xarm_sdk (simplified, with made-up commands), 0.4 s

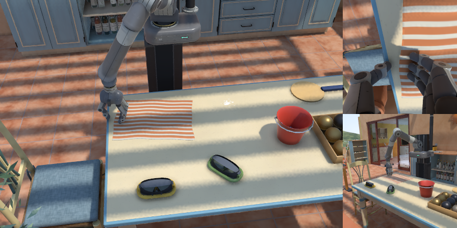R 402 -306 25, 0 -3 -100, 18 98 -3, 44, tips 0 -35 176, 30 33 178, 0 33 178, -30 33 178. Camera 1703 -139 1203, -73 7 -68, 12 99 -2
arm.set_servo_cartesian([402.4, -306.2, 25.1, -178.4, 0.1, 169.7])
arm.set_gripper_position(246)
arm.move_thumb(0.0, -34.6, 176.1)
arm.move_index(30.3, 32.6, 178.1)
arm.move_middle(0.0, 32.7, 178.1)
arm.move_ring(-30.3, 32.8, 178.0)

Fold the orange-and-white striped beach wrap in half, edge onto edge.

arm.set_servo_cartesian([405.6, -328.3, 19.0, -177.1, 0.3, 169.6])
arm.set_gripper_position(245)
arm.move_thumb(0.0, -35.1, 176.0)
arm.move_index(30.3, 31.8, 178.9)
arm.move_middle(0.0, 32.2, 178.1)
arm.move_ring(-30.3, 31.8, 179.0)
